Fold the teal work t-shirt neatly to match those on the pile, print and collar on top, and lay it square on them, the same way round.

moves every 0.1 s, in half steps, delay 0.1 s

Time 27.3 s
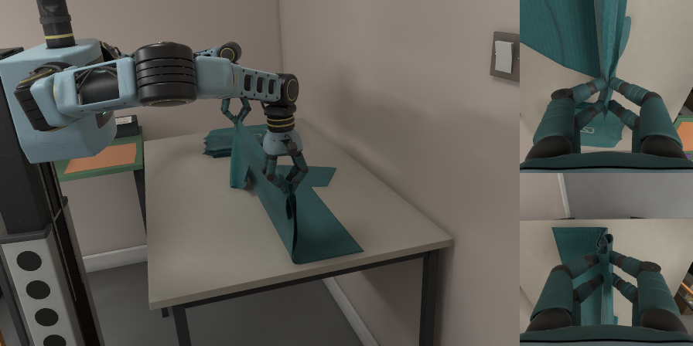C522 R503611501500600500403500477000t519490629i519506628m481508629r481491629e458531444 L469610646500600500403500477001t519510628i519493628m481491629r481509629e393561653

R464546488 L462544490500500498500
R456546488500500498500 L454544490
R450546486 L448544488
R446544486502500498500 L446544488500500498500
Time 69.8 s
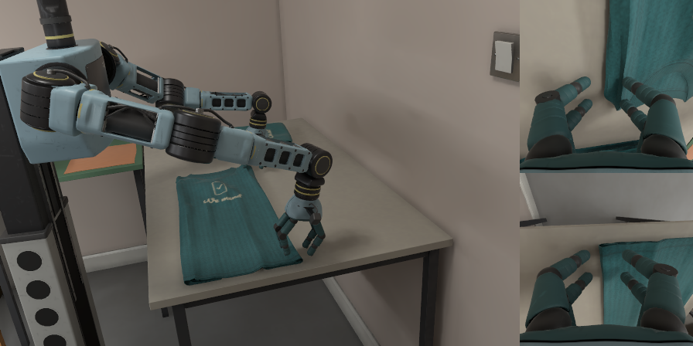C522 R509649503480598495405479478043t519470631i519529631m481530631r481471631e461564467 L480649648479598495405479477042t519529631i519471631m481471631r481529631e418580633

R506484498 L506482500502500492500
R502488500500500496500
R500492500
R498496498500500498500
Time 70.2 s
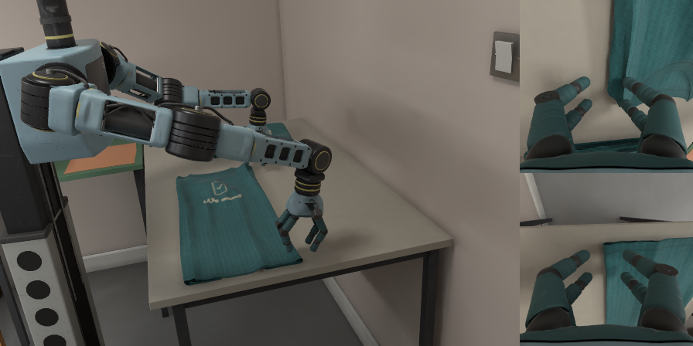C522 R510647503482598496404482477043t519470631i519530631m481530631r481470631e462562466 L481647648482598496404482477043t519530631i519470631m481470631r481530631e416580634

hold
R498498498
L498496498
hold
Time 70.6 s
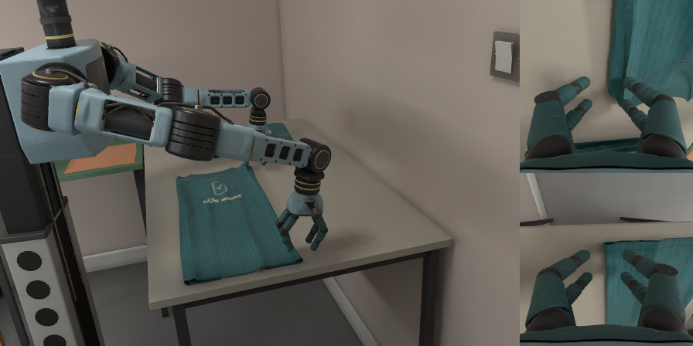C522 R511647503483598496404482477043t519470631i519530631m481530631r481470631e462562465 L481647648482598496404482477043t519530631i519470631m481470631r481530631e416580634

hold
R496498498
hold
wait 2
R486484508502492498500t500498500i500502500m500502500r500498500 L498482486500506500500t500502500i500498500m500498500r500502500
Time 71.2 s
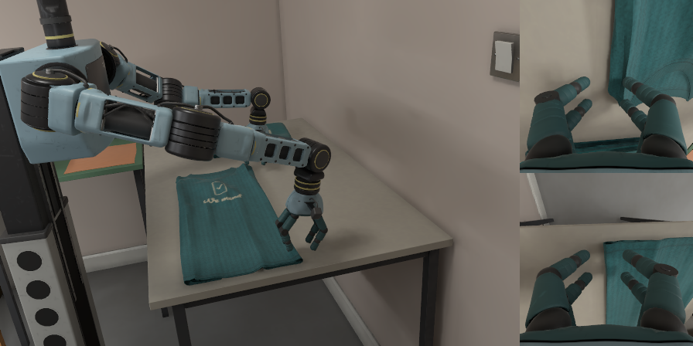C522 R510647503483598496404482477043t519470631i519530631m481530631r481470631e462562465 L481647648482598496404482477043t519530631i519470631m481470631r481530631e416580634

R474470518502486498500t500497500i500503500m500503500r500497500 L498468474498514498500t500503500i500497500m500497500r500503500
R458462528502478498500i500503500r500497500 L498460462498522498500m500497500
R446462532502474498500t500497500i500504500m500504500r500496500 L498462454498526496500t500503500i500497500m500496500r500503500
R436468538504470498500m500503500 L498468448498530496500
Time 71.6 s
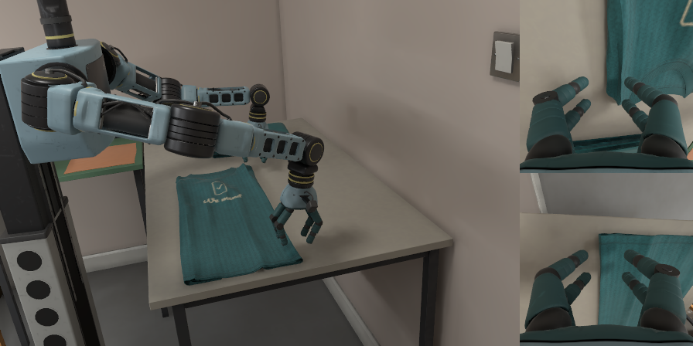C522 R504641507485599495407484466050t519467631i519533631m481533631r481467631e462559461 L481641643484599497402483488049t519533631i519467631m481467631r481533631e414580635

R430472540504468498500t500497500i500503500m500503500r500497500 L500474444498534496500t500503500i500497500m500497500r500503500
R424476544504466500500 L500476440496536496500
R416478546504464500500t500497500i500503500m500503500r500497500 L500478436496538496500t500503500i500497500m500497500r500504500
R410482548504462500500e502482496 L500480432496540496500i500497500r500503500
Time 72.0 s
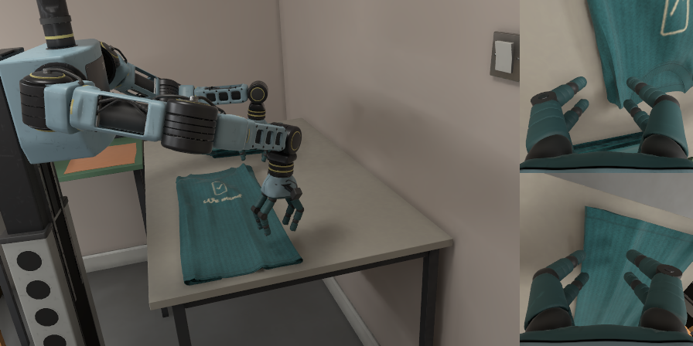C522 R494638514487599494414485451054t519464631i519535631m481535631r481465631e462556457 L482638635485599499401485505054t519535631i519465631m481465631r481535631e413580636

R406484550506460498500t500497500i500503500m500503500r500497500 L500482430496542496500t500503500i500496500m500497500r500503500
R402486552506458498500 L500484428496544496500i500497500
R400488554506456498500t500497500i500503500m500503500r500497500 L500488426496546496500t500503500i500497500m500497500r500503500
R398490556506456498500 L500490424496546496500
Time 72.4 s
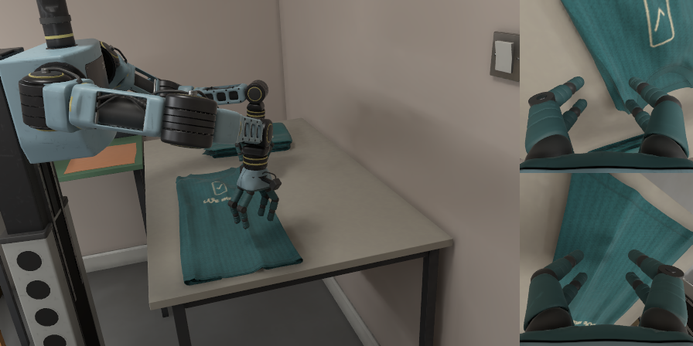C522 R478636523490599494429489431061t519461631i519538631m481538631r481462631e462553457 L482635623488599501406488532061t519539631i519461631m481462631r481538631e413581635

R398492558504454498500t500497500i500503500m500503500r500497500 L500492422496548496500t500503500i500497500m500497500r500503500
R398494558504454498500 L500494420496548496500
R400496560504454498500t500497500i500503500m500503500r500497500 L500494420496548494500t500503500i500497500m500497500r500503500
R404498560506454498500m500503500 L500498420496548494500
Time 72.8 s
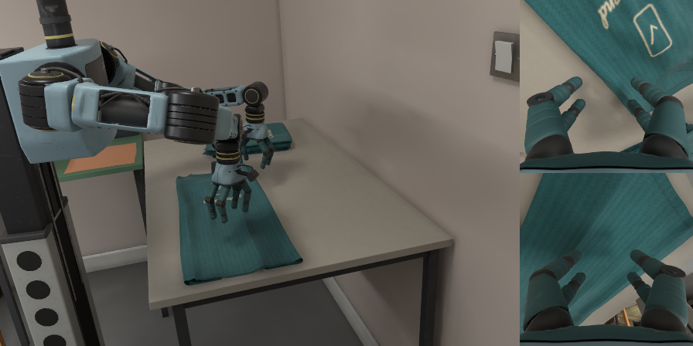C522 R462635532493600494448491415067t519458631i519541631m481541631r481459631e463553462 L483635611491600502417491555067t519542631i519459631m481459631r481541631e414583633

R406500560506454498500t500497500i500504500m500504500r500496500 L502500420496548494500t500503500i500497500m500497500r500504500
R410504560506454498500i500503500r500497500 L502502422496548496500m500497500r500503500
R416506560506454498500t500499500m500502500 L502504422496546496500r500502500
R422508560506456498500 L500506424496546496500
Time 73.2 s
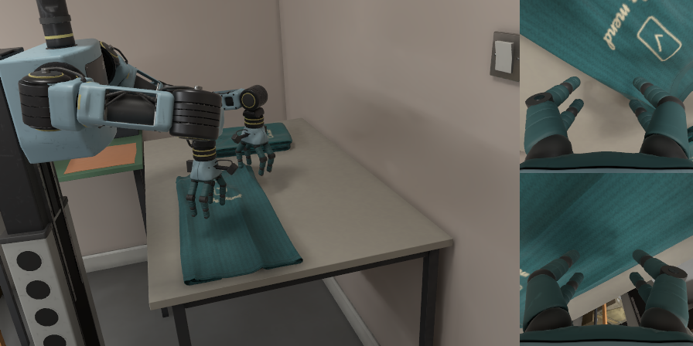C522 R450635540495600495468494405071t519456631i519544631m481544631r481456631e464555472 L483635600493600502432494573071t519544631i519457631m481457631r481544631e417584629

R430510560506456498500 L500510426498544494500
R438512560506458498500 L500510430498544494500
R448514558506460498500 L500514432498542494500
R460516558504462496500 L500516434496540496500
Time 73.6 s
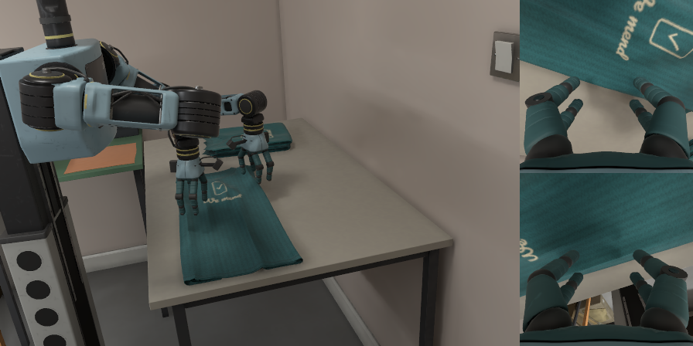C522 R440637550497600497491497400072t519456631i519544631m481544631r481456631e462557482 L484637589496600502451497587071t519544631i519456631m481456631r481544631e419585626

R472518556504464496500 L500518438496536496500
R480520554504468498500 L500520444496534496500
R486524550504470498500 L500524448498532496500
R488532544504474498500 L500530452498528496500
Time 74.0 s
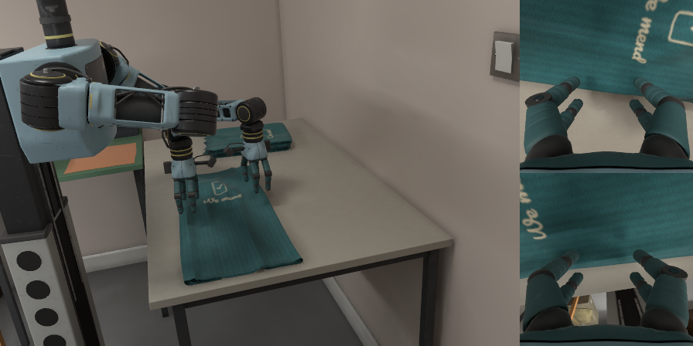C522 R436641559499600498509498400072t519456631i519544631m481544631r481456631e459560492 L484640580499600501469499595071t519544631i519456631m481456631r481544631e421587622

R488536538504476498500 L500536458498524498500
R492528526504484498500 L500528470498516498500
hold
hold
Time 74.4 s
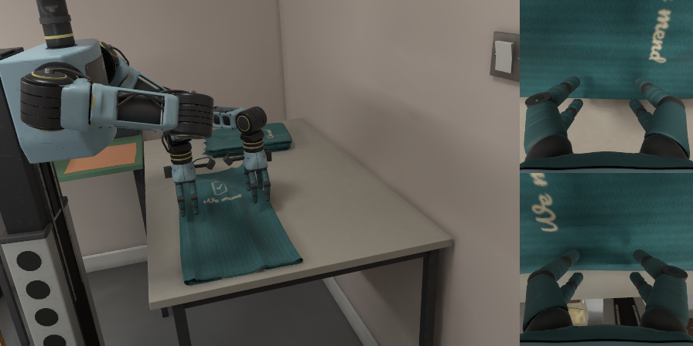C522 R434645564500600500520500402072t519456631i519544631m481544631r481456631e457562497 L485645575500600500479500598071t519544631i519456631m481456631r481544631e422588619

L498500496500502500500
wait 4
R500500498
hold
hold
hold
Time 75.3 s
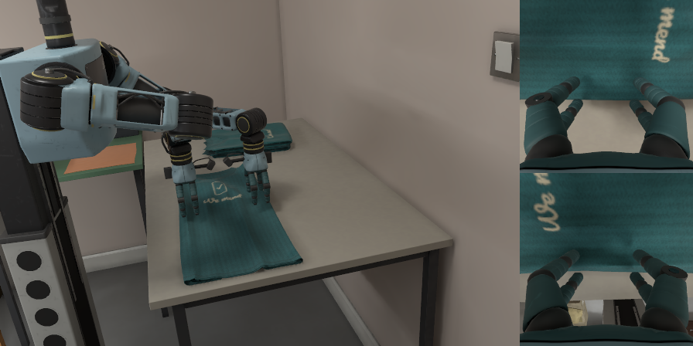C522 R435646564500600500520500402072t519456631i519544631m481544631r481456631e456562497 L485645575500600500480500598071t519544631i519456631m481456631r481544631e422588619

R498504498 L498504498
R498510498 L498508498
R498516498 L498516498
R498518498 L498518498
R498522498 L498522498
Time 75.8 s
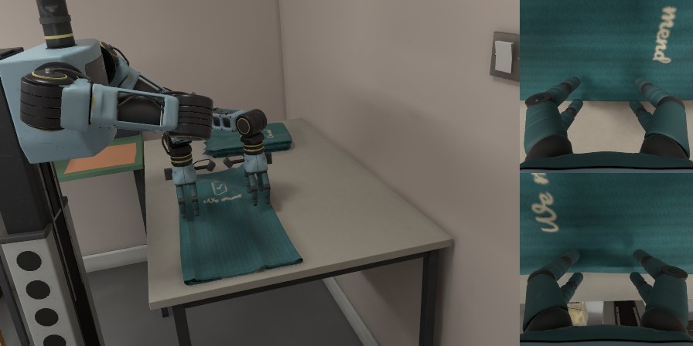C522 R435647564500600500520500402072t519456631i519544631m481544631r481456631e456563497 L485647574500600500480500598071t519544631i519456631m481456631r481544631e422589618

R498522498 L498524500
R498524498 L498524500
R500522498 L498522498
R498520498 L498520498
